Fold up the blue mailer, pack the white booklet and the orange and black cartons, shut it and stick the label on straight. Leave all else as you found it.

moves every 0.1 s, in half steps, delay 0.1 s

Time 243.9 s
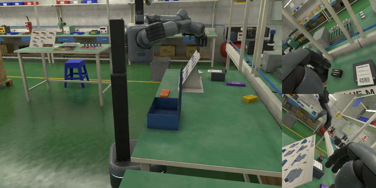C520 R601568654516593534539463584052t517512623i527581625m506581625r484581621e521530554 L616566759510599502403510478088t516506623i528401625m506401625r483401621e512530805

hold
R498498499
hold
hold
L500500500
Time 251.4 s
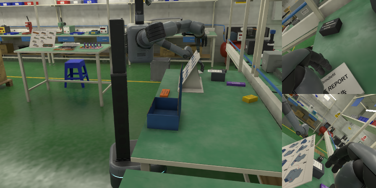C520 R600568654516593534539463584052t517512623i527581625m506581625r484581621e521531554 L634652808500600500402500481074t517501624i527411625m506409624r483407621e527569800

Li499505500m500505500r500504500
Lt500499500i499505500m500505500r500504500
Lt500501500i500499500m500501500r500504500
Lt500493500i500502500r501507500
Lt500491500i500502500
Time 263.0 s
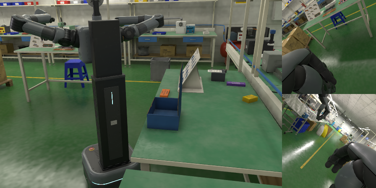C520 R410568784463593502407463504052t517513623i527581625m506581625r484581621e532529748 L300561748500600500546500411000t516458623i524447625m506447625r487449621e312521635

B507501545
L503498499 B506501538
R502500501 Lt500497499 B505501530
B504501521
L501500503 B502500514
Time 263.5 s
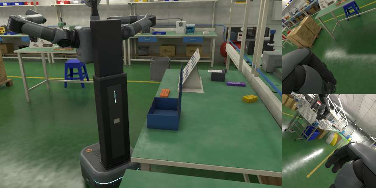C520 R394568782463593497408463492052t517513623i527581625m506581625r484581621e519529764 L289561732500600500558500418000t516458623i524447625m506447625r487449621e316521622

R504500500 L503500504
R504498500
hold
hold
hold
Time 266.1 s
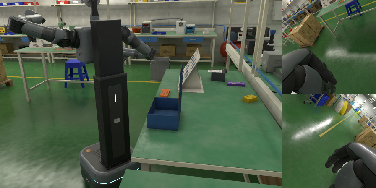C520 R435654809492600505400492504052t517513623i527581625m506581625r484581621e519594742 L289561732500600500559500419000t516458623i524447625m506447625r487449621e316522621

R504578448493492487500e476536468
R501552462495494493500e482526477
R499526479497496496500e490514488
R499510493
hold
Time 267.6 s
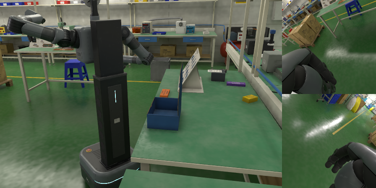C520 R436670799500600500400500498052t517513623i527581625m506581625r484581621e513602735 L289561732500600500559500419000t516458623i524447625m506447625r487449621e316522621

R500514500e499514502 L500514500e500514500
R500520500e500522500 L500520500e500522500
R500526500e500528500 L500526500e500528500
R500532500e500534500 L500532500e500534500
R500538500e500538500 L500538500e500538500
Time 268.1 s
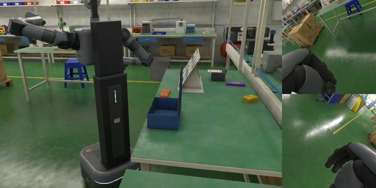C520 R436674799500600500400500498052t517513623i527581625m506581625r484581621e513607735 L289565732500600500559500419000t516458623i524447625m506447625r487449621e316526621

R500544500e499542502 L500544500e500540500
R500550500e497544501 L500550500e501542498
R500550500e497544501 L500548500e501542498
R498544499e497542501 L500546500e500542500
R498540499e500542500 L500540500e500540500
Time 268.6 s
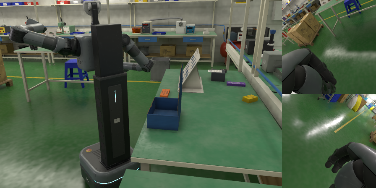C520 R436688799500600500400500498052t517513623i527581625m506581625r484581621e513620735 L289579732500600500559500419000t516458623i524447625m506447625r487449621e316539621

R500538500e500540500 L500540500e500540500
R500540500e500540500 L500540500e500540500
R500542500e500540500 L500540500e500540500
R500540500e500540500 L500540500e500540500
R500536500e500540500 L501538498i500502499e500540500
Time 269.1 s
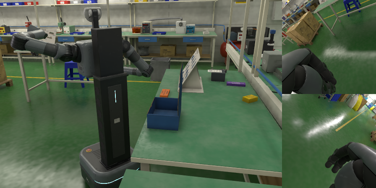C520 R436698799500600500400500498052t517513623i527581625m506581625r484581621e513629735 L289589732500600500559500419000t516458623i524447625m506447625r487449621e316548621

R500538500e500540500 L501540498e500540500
R500540500e500540500 L500538500e500542500
R500542500e500542500 L500542500e500542500
R500542500e500542500 L500542500e500542500
R500544500e500542500 L500542500e500542500
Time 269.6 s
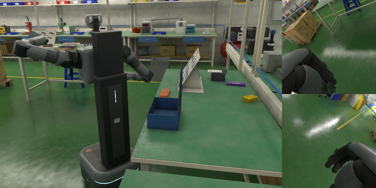C520 R436709799500600500400500498052t517513623i527581625m506581625r484581621e513640735 L289600732500600500559500419000t516458623i524447625m506447625r487449621e316559621

R500542500e500542500 L500540500e500542500
R500540500e500542500 L500540500i500503499e500542500
R500538500e500540500 L500540500e500542500
R500542500e500542500 L500544500e500542500
R500542500e500542500 L500542500e500542500
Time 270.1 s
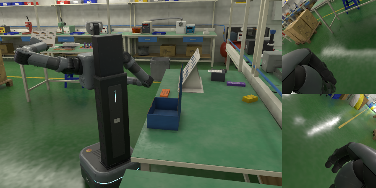C520 R436721799500600500400500498052t517513623i527581625m506581625r484581621e513652735 L289611732500600500559500419000t516458623i524447625m506447625r487449621e316571621

R500544500e500542500 L500542500e500542500
R500540500e500542500 L500540500e500542500
R500538500e500542500 L500540500e500542500
R500540500e500542500 L500542500e500542500
R500544500e500542500 L500544500e500542500
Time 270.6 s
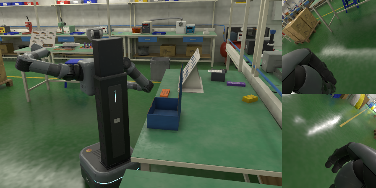C520 R436733799500600500400500498052t517513623i527581625m506581625r484581621e513666735 L289624732500600500559500419000t516458623i524447625m506447625r487449621e316584621

R500540500e500540500 L500540500e500542500
R500540500e500540500 L500540500e500540500
R500540500e500540500 L500540500e500540500
R500540500e500540500 L502540501e500540500
R500540500e500540500 L500538500e500540500
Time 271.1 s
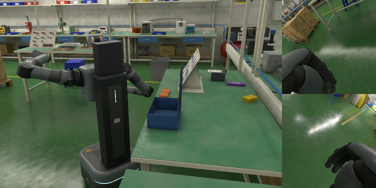C520 R436744799500600500400500498052t517513623i527581625m506581625r484581621e513677735 L289635732500600500559500419000t516458623i524447625m506447625r487449621e316596621

R500540500e500540500 L500540500e500540500
R500538500e500540500 L500538500e500540500
R500538500e500540500 L501538498e500540500
R501542498e500542500 L500540500e501540498
R501540498e500540500 L500540500e500540500
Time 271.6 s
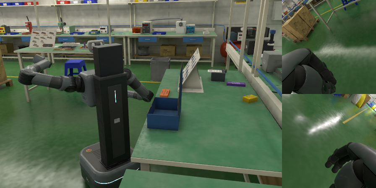C520 R436755799500600500400500498052t517513623i527581625m506581625r484581621e513688735 L289646732500600500559500419000t516458623i524447625m506447625r487449621e316606621

R500540500e500540500 L500540500e500540500
R500538500e502540501 L500538500e500540500
R500532500e502538501 L500534500e500542500
R500526500e502536501 L500526500e499538502
R500520500e502526501 L500520500e500528500
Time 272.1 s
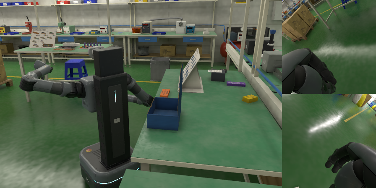C520 R436765799500600500400500498052t517513623i527581625m506581625r484581621e513698735 L289656732500600500559500419000t516458623i524447625m506447625r487449621e316617621

R502512501e500514500 L500512500e500514500
R502506501 Le500504500
hold
hold
hold
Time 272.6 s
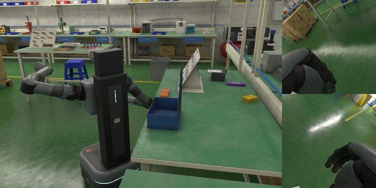C520 R436767799500600500400500498052t517513623i527581625m506581625r484581621e513700734 L289658732500600500559500419000t516458623i524447625m506447625r487449621e316619621

R500502500 L500504500
R500510500e499508502 L500510500e500510500
R500520500e499522502 L500520500e500522500
R500532500e500534500 L500534500e500534500
R500542500e500540500 L500542500e501538498
R500552500e497542501 L500550500e501540498
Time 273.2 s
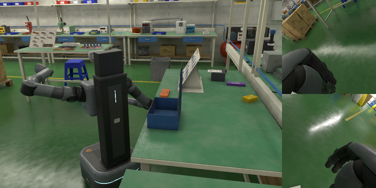C520 R436773799500600500400500498052t517513623i527581625m506581625r484581621e513706735 L289664732500600500559500419000t516458623i524447625m506447625r487449621e316626621

R500548500e497542501 L500548500e501540498
R498542499e500542500 L500544500e501540498
R500540500e500542500 L500540500e500540500
R500540500e500540500 L500540500e500540500
R500540500e500540500 L500540500e500540500
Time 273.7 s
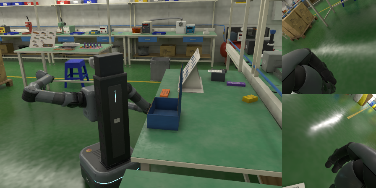C520 R436784799500600500400500498052t517513623i527581625m506581625r484581621e513715735 L289675732500600500559500419000t516458623i524447625m506447625r487449621e316634621

R500540500e500540500 L500540500e500540500
R500538500e500540500 L500538500e500540500
R500538500e500540500 L500540500e500540500
R500540500e500540500 L501540498e500540500
R500540500e500540500 L500540500e500540500
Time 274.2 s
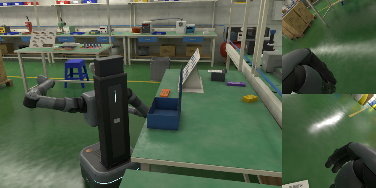C520 R436796799500600500400500498052t517513623i527581625m506581625r484581621e513729735 L289687732500600500559500419000t516458623i524447625m506447625r487449621e316647621

R500538500e500540500 L500538500e500540500
R500540500e500540500 L500542500e500540500
R500540500e500540500 L500540500e500540500
R500540500e500540500 L500538500e500540500
R500536500e502540501 L500534500e500540500
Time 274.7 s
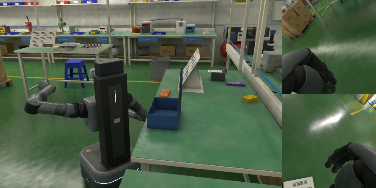C520 R436806799500600500400500498052t517513623i527581625m506581625r484581621e513737735 L289697732500600500559500419000t516458623i524447625m506447625r487449621e316656621

R500528500e504538502 L500528500e499542502
R500516500e502526501 L500518500e499530502
hold
R500502500
hold
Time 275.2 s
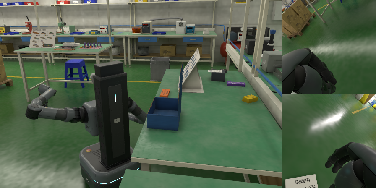C520 R436812799500600500400500498052t517513623i527581625m506581625r484581621e513745735 L289703732500600500559500419000t516458623i524447625m506447625r487449621e316664621

hold
hold
R502514501500486500500t500496500i500503500m500504500r500503500
R502526501500472500500t500491500i501509500m500509500r499509500
R499530502500466500500t500486500i501514500m500514500r499514500
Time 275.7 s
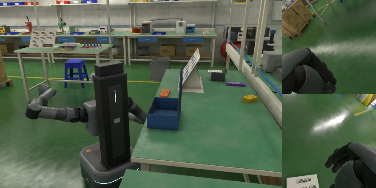C520 R436814799500600500400500491056t517511623i527583625m506583625r484583621e513745736 L289703732500600500559500419000t516458623i524447625m506447625r487449621e316664621

R497532501500468500500t500485500i501514500m500514500r499514500
R499532502500468500500i501509500
R500530500500468500500
R500530500500468500500
R502530501500468500500
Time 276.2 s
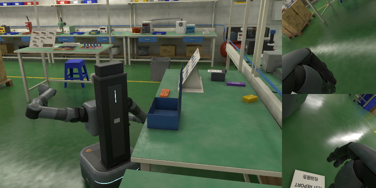C520 R436823799500600500408500461088t516494623i528599625m506599625r483598621e508745745 L289703732500600500559500419000t516458623i524447625m506447625r487449621e316664621

R499532502500466500500
R499532502500468500500r500501500
R499530502500468500500
R500528500500470500500
R500516500498482499500
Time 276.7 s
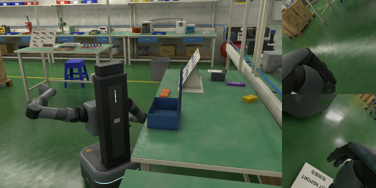C520 R436831799499600500424499435088t516494623i528599625m506599625r483599621e500746753 L289703732500600500559500419000t516458623i524447625m506447625r487449621e316664621

R500506500
hold
hold
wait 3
R500502500
hold
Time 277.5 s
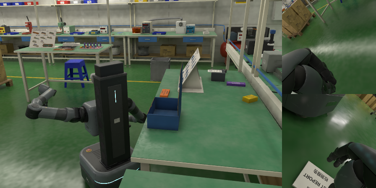C520 R436833799500600499427499431088t516494623i528599625m506599625r483599621e497747755 L289703732500600500559500419000t516458623i524447625m506447625r487449621e316664621

hold
hold
R492528494502500501500
R487556486
R490560488
R496548498
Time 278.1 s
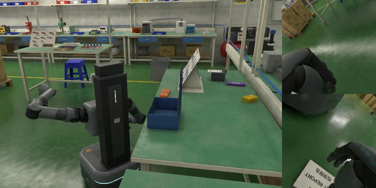C520 R434839798499600499427499431088t516494623i528599625m506599625r483599621e494749755 L289703732500600500559500419000t516458623i524447625m506447625r487449621e316664621

R498528499
hold
R502500501
hold
hold
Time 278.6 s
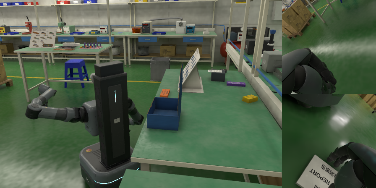C520 R434846797499600500428499431088t516494623i528599625m506599625r483599621e490751756 L289703732500600500559500419000t516458623i524447625m506447625r487449621e316664621

R500500500
hold
R500502500
R500502500
R498502499
R498502499
R500502500
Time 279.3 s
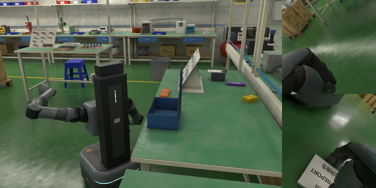C520 R433846797499600500427499431088t516494623i528599625m506599625r483599621e490751756 L289703732500600500559500419000t516458623i524447625m506447625r487449621e316664621

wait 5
R500502500
hold
R500502500
Rm500501500
hold
hold
R500496500t500505500i500495500m500495500r500496500
R500494500
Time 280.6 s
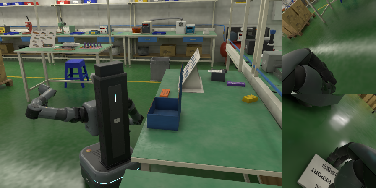C520 R434846797499600499428499431088t516494623i528598625m506599625r483599621e489751756 L289703732500600500559500419000t516458623i524447625m506447625r487449621e316664621

Rt500505500i500496500r500496500
R500498500t500505500i500496500m500495500r500496500
Rt500505500i500495500m500495500r500496500
Rt500505500m500495500r500496500
Rt500505500i500495500m500495500r500496500
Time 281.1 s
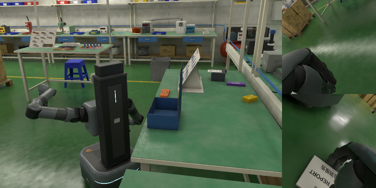C520 R433845797499600500428499431071t517503624i528590625m506591625r483592621e490751756 L289703732500600500559500419000t516458623i524447625m506447625r487449621e316664621

Rt500505500i500495500m500495500r500496500
Rt500499500m500499500r500496500
Rt500504500i500499500r501494500
Rt500507500i500498500m500499500
hold
Rt500507500i500496500m500497500r500497500
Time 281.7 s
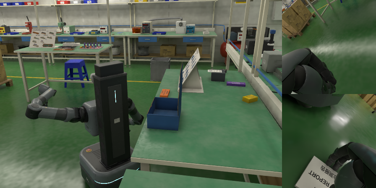C520 R434845797499600500427499431062t516509624i527586625m506588625r484584621e490750756 L289703732500600500559500419000t516458623i524447625m506447625r487449621e316664621

Rt501506500i500495500m500496500r500497500
Rt501507500i500495500m500496500r500496500
Rt501508500i500494500m500495500r500496500
Rt500508500i500494500m500494500
Rt500509499i500495500
Rt501510499i500495500m500495499
Rt501512499i500494500m500494499
Rt501513499
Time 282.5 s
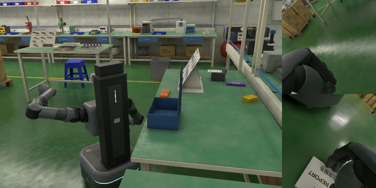C520 R433845798499600500427499431054t517513624i527582625m506585625r485578621e490750756 L289703731500600500559500419000t516458623i524447625m506447625r487449621e316664621

Rt501514498i499493499
hold
R501502498
R501500498
R500498500
R500496500
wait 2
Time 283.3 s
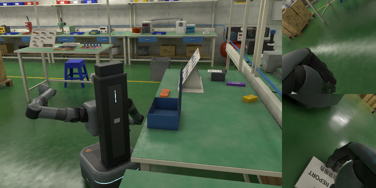C520 R434845797499600500427499431054t516513623i527582625m506585625r485578621e491750755 L289703732500600500559500419000t516458623i524447625m506447625r487449621e316664621

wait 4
R498498499
hold
hold
hold
R500478500500502500500
R500456500500506500500
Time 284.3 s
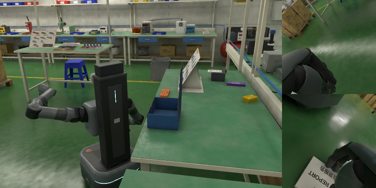C520 R433844797499600500427499431054t516513623i527582625m506585625r485578621e491750755 L289703732500600500559500419000t516458623i524447625m506447625r487449621e316664621

R500436500500516500500
R500428500500526500500
R494422499499534502500
R487420495497538501500
R475422492498538499500
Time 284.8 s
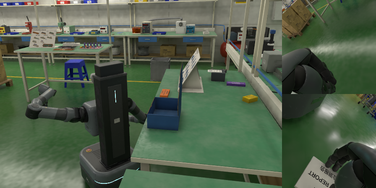C520 R432825797499600500414499449054t516513623i527582625m506585625r485578621e503747750 L289703732500600500559500419000t516458623i524447625m506447625r487449621e316664621

R465426489500538500500
R459428488500538500500
R458428490500538500500
R459428488500538500500
R459428488499538502500
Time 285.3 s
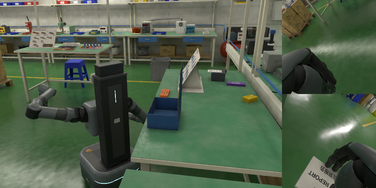C520 R423805795500600500402500483054t516513623i527582625m506585625r485578621e510745743 L289703732500600500559500419000t516458623i524447625m506447625r487449621e316664621

R459428488499538502500
R459428488500538500500e482520482
R461428489498538499500
R460428491500538500500
R459428488500538500500
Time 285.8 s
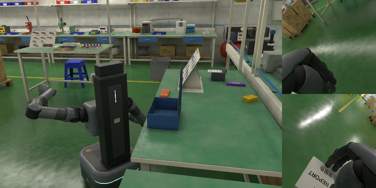C520 R412785792500600500402500519054t516513623i527582625m506585625r485578621e507749738 L289703732500600500559500419000t516458623i524447625m506447625r487449621e316664621

R457426487500538500500
R459426488500538500500
R460428491500536500500
R458428490500536500500
R461432489500536500500
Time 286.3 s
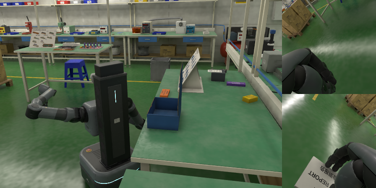C520 R399763789500600500416500555054t516513623i527582625m506585625r485578621e492756743 L289703732500600500559500419000t516458623i524447625m506447625r487449621e316664621

R477458493499522502500
R492486498
R500500500500500500500
R500500500
hold
hold
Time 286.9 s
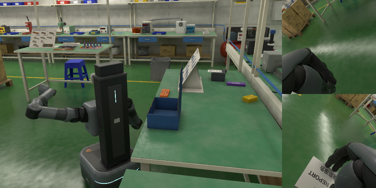C520 R396757788500600500422500563054t516513623i527582625m506585625r485578621e487757746 L289703732500600500559500419000t516458623i524447625m506447625r487449621e316664621

R500496500 L500496500
R500488500e496492495 L500488500e500488500
R500478500e496480495 L502478501e500476500
R500472500e499470497 L502472501e500468500
R500466500e501464498 L500466500e500464500
R500458500e499460502 L500458500e500460500
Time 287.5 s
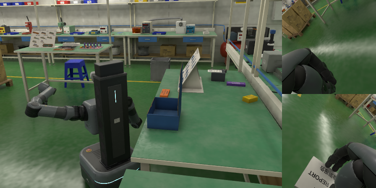C520 R396753788500600500422500563054t516513623i527582625m506585625r485578621e486753746 L289699732500600500559500419000t516458623i524447625m506447625r487449621e316660621

R501450498e495458504 L501452498e500460500
R500450500e495460506 L500450500e500460500
R500456500e496460503 L500456500e500460500
R500460500e500460500 L500460500e500460500
R500462500e500460500 L500462500e500460500
